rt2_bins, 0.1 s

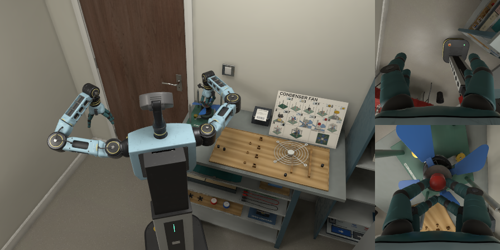R 561 -360 148, -1 0 -100, 60 -80 0, 21, tips 18 -18 130, 19 19 131, -19 6 126, -19 -5 126. L 339 322 314, 0 0 -100, 0 -100 0, 112, tips 19 66 131, 19 -66 131, -19 -66 131, -19 66 131. Base. Camera -994 19 1457, 72 -11 -69, -18 -98 -4

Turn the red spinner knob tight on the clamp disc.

0 128 131 128 128 128 83 239 128 128 128 128 128 128 128 128 128 128 128 128 128 128 128 128 128 128 0 128 128 128 128 128 128 128 128 128 128 128 128 128 128 128
